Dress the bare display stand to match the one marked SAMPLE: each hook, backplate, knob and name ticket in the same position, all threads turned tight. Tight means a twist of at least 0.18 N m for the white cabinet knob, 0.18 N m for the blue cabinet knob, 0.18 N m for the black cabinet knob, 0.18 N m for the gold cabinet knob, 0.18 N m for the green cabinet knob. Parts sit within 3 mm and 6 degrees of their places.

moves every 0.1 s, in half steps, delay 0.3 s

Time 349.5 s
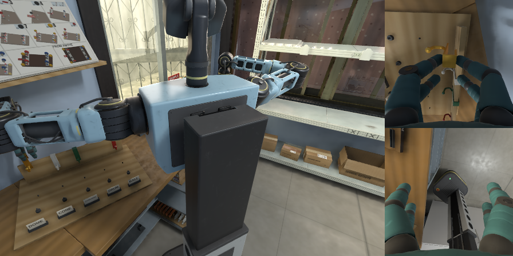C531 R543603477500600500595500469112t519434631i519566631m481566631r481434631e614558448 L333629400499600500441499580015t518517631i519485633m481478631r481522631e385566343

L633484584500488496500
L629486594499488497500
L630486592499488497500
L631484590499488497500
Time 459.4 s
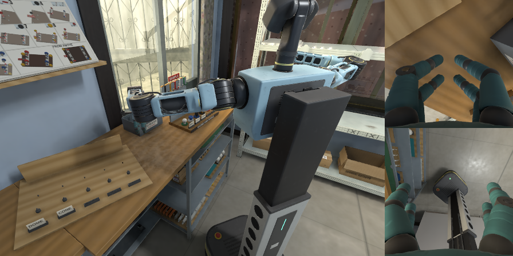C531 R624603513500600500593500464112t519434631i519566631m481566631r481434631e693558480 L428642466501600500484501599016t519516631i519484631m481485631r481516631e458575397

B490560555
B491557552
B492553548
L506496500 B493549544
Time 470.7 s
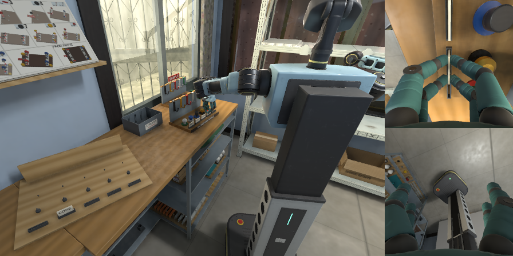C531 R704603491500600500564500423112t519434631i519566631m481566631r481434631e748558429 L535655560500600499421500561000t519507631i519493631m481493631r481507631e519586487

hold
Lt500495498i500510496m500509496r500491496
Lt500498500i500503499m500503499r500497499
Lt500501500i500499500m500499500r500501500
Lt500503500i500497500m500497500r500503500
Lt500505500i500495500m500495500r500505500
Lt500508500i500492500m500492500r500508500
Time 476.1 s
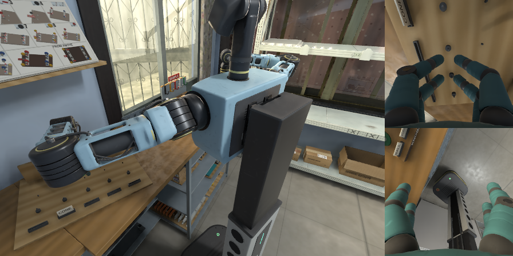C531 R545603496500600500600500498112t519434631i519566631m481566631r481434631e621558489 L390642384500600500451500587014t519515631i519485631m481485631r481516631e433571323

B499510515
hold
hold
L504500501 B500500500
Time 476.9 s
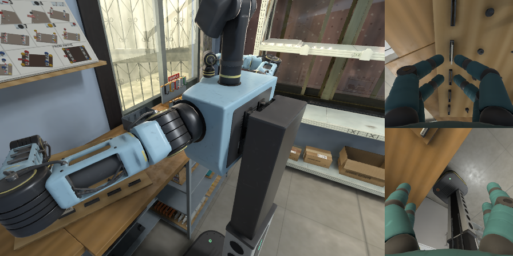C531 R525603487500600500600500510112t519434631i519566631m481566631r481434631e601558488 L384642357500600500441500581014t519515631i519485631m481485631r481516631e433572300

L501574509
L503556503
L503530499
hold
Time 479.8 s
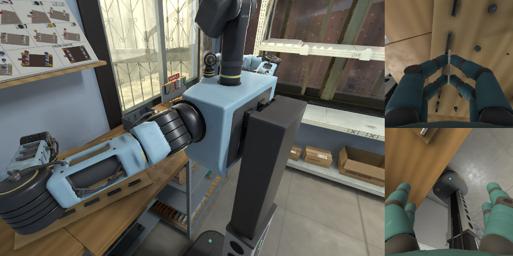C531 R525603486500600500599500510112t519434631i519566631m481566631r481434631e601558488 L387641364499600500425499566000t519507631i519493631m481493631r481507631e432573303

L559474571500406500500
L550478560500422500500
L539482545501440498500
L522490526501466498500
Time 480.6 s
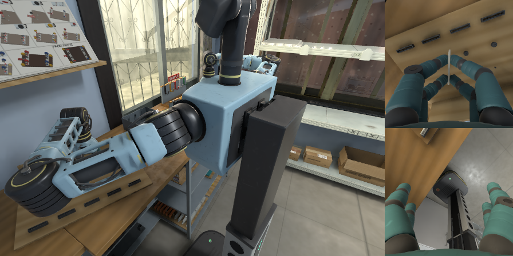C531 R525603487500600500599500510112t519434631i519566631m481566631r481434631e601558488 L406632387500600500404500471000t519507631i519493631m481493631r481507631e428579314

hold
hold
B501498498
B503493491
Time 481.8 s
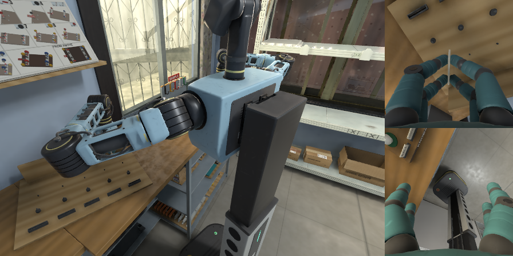C531 R547603503500600500600500496112t519434631i519566631m481566631r481434631e620558493 L415632421500600500401500483000t519507631i519493631m481493631r481507631e426579341

B518442424
B518441421
B519440420
B519439420
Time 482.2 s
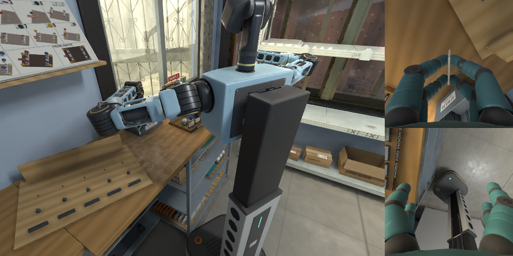C531 R584603520500600500597500475112t519434631i519566631m481566631r481434631e652558495 L438632468500600500400500504000t519507631i519493631m481493631r481507631e432578386

B518440421
B518443424
B517446428
B516450433
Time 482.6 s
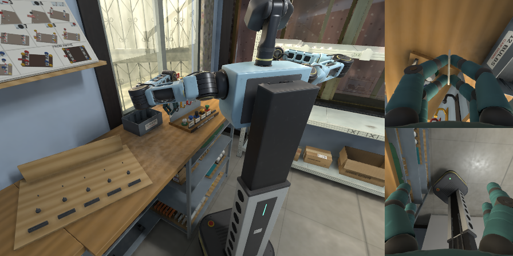C531 R631603530500600500588500452112t519434631i519566631m481566631r481434631e691558490 L477632515500600500404500528000t519507631i519493631m481493631r481507631e450578436

B515455440
B514460447
B512466455
B510473463
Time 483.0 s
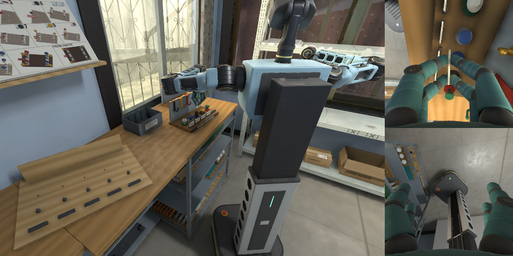C531 R673604529499600500576500435112t519434631i519566631m481566631r481434631e723558476 L520632547500600500412500548000t519507631i519493631m481493631r481507631e477578476

B507480473
B505487483
B502494492
hold
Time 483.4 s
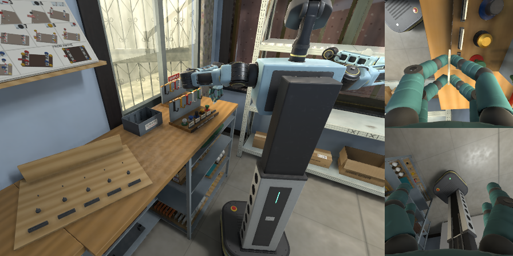C531 R698604524499600500567500426112t519434631i519566631m481566631r481434631e743558464 L548632562500600500419500559000t519507631i519493631m481493631r481507631e499578499

hold
hold
hold
hold
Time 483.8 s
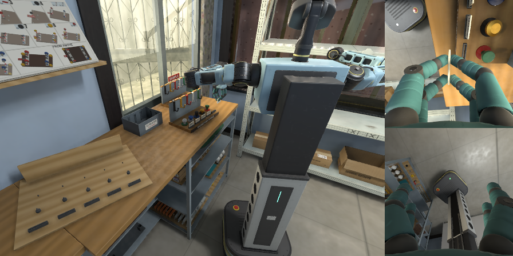C531 R702603523500600500565500424112t519434631i519566631m481566631r481434631e747558461 L553632564500600500420500560000t519507631i519493631m481493631r481507631e504578504

hold
hold
hold
L490516509
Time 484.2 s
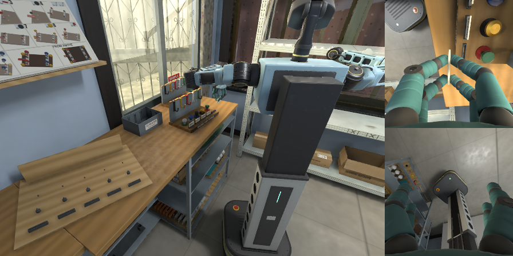C531 R702603523500600500565500424112t519434631i519566631m481566631r481434631e747558461 L553632564500600500420500560000t519507631i519493631m481493631r481507631e504578504

L481538523
L470564540
L465580549502498501500
L470580540
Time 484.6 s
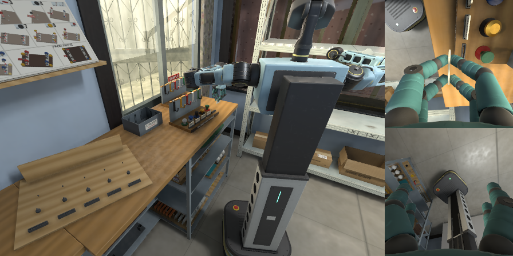C531 R702603523500600500565500424112t519434631i519566631m481566631r481434631e747558461 L552634565500600500420500560000t519507631i519493631m481493631r481507631e505578504

L480568525
L490542509
hold
hold
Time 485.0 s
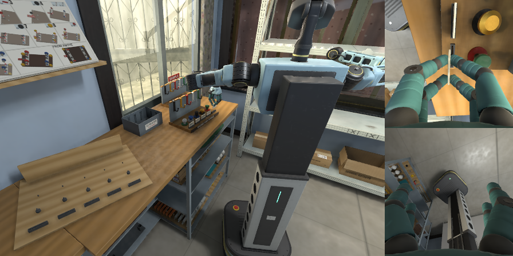C531 R702603523500600500565500424112t519434631i519566631m481566631r481434631e747558461 L546647573500600499420501560000t519507631i519493631m481493631r481507631e508583507

hold
hold
L500506500
L502514501
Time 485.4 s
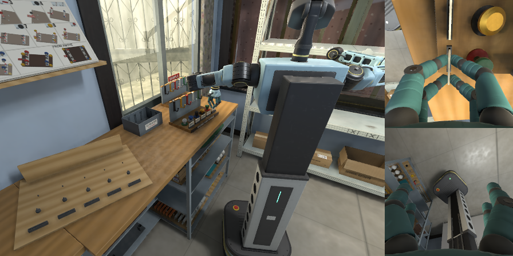C531 R702603523500600500565500424112t519434631i519566631m481566631r481434631e747558461 L546651573500600500420500560000t519507631i519493631m481493631r481507631e509585507

L501518498
L501518498
L501516498
L501516498
hold
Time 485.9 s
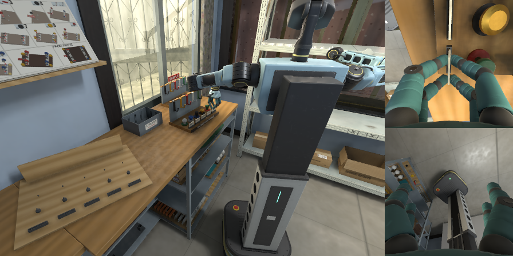C531 R702603523500600500565500424112t519434631i519566631m481566631r481434631e747558461 L546653574500600500420500560000t519507631i519493631m481493631r481507631e509585507

hold
L499500497
hold
hold
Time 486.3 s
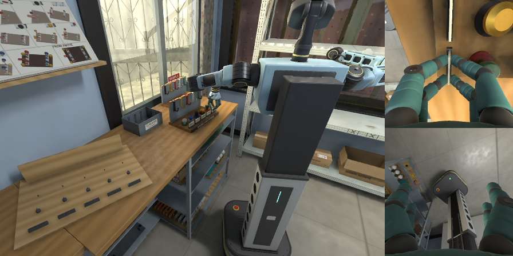C531 R702603523500600500565500424112t519434631i519566631m481566631r481434631e747558461 L546656574500600500420500560000t519507631i519493631m481493631r481507631e510586507

Lt500496498i500507497m500506497r500495498
Lt500499500i500501500m500501500r500501500
Lt500502500i500498500m500498500r500502500
Lt500504500i500496500m500496500r500504500
Lt500508500i500491500m500492500r500507500
Lt500507500i500492499
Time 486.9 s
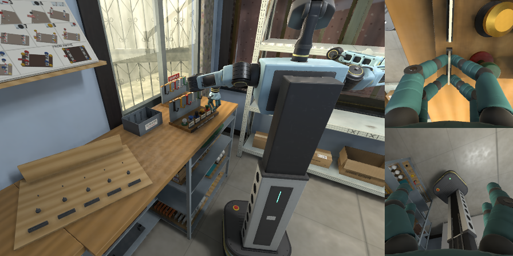C531 R702603523500600500565500424112t519434631i519566631m481566631r481434631e747558461 L546656574500600500420500560000t519508631i519493632m481492631r481508631e510586507

Lt500504500i500495499m500496500r500504500
hold
hold
hold
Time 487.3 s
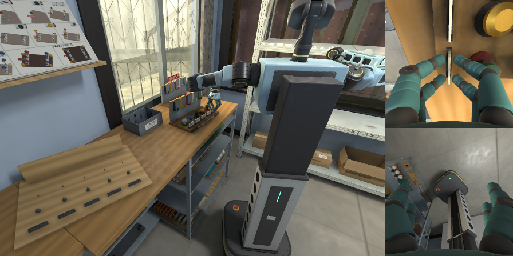C531 R702603523500600500565500424112t519434631i519566631m481566631r481434631e747558461 L546656574500600500420500560013t519515631i519486632m481486631r481514631e510586507

L501478498t500511500i500489500m500488500r500512500
L501456498t500522500i500478500m500477500r500523500
L504424495
L510404491
L523392479
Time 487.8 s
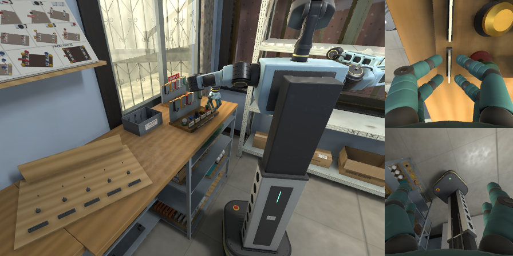C531 R702603523500600500565500424112t519434631i519566631m481566631r481434631e747558461 L546654574500600500420500560026t519521632i519480631m481480631r481520631e510586507

L538392467498502499500
L550396459
L556400455
L558400453498500499500
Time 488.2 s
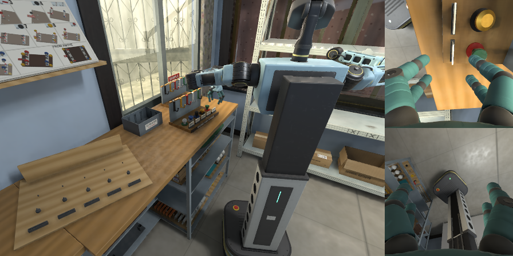C531 R702603523500600500565500424112t519434631i519566631m481566631r481434631e747558461 L548637572500600501420499560059t519538631i519463631m481463631r481537631e507581507

L559402452
L556402453e515476527
L553408456e517464530
L545422461e515458527
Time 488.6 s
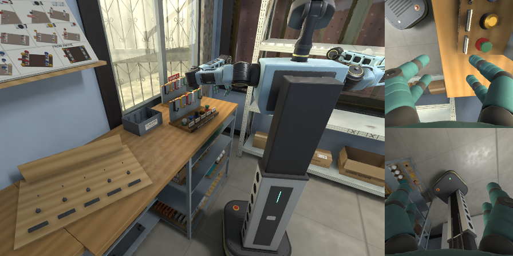C531 R702603523500600500565500424112t519434631i519566631m481566631r481434631e747558461 L558619564500600501420499560059t519538631i519462631m481462631r481538631e507577508

L535440470e513460522
L520464482
L508484490
hold
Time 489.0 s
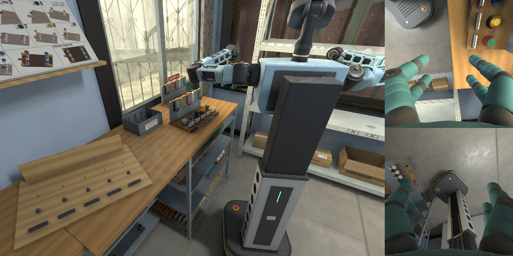C531 R702603523500600500565500424112t519434631i519566631m481566631r481434631e747558461 L567604557500600501420499560059t519538631i519462631m481462631r481538631e509572512

hold
hold
hold
hold
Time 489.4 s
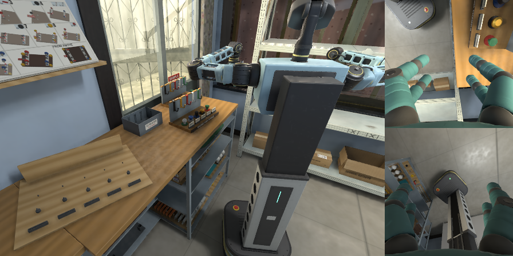C531 R702603523500600500565500424112t519434631i519566631m481566631r481434631e747558461 L569601555500600500420500560059t519538631i519462631m481462631r481538631e509569513

hold
hold
hold
hold
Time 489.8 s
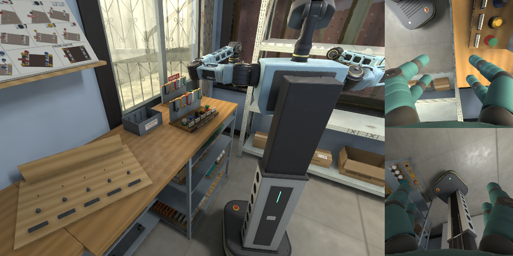C531 R702603523500600500565500424112t519434631i519566631m481566631r481434631e747558461 L569601555500600500420500560059t519538631i519462631m481462631r481538631e509569513

hold
hold
hold
hold
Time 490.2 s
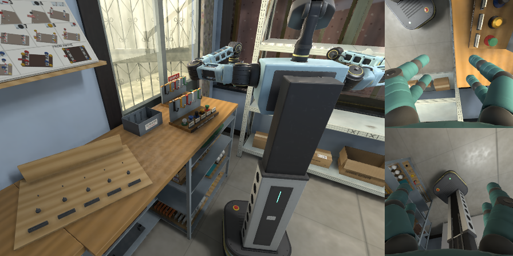C531 R702603523500600500565500424112t519434631i519566631m481566631r481434631e747558461 L569601555500600500420500560059t519538631i519462631m481462631r481538631e509569513

done
